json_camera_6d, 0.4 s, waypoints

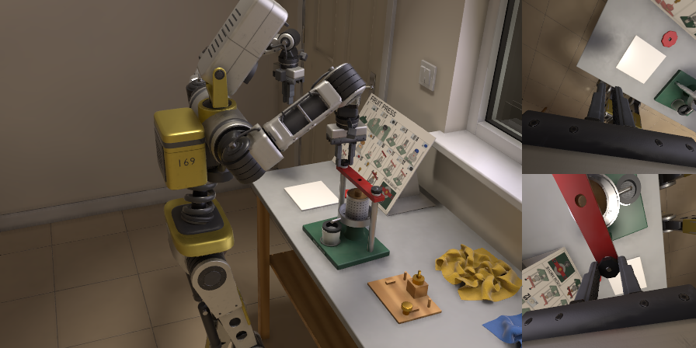R 255 -39 1806, 1 88 48, -97 13 -21, 29. L 92 -255 2020, 0 88 48, 61 38 -70, 12. Base. Camera 1074, -1 -88 -48
{"right": {"position": [0.255, -0.039, 1.806], "rotation": [0.249, 0.465, -0.849, -0.968, 0.126, -0.215], "gripper": 0.029}, "left": {"position": [0.092, -0.255, 2.020], "rotation": [0.792, -0.296, 0.534, 0.610, 0.379, -0.696], "gripper": 0.012}, "base": [0.000, 0.000, 0.000]}

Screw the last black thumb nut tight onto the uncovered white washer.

{"right": {"position": [0.254, -0.039, 1.806], "rotation": [0.281, 0.462, -0.841, -0.960, 0.142, -0.242], "gripper": 0.044}, "left": {"position": [0.092, -0.255, 2.019], "rotation": [0.792, -0.297, 0.534, 0.610, 0.379, -0.695], "gripper": 0.012}, "base": [0.000, 0.000, 0.000]}
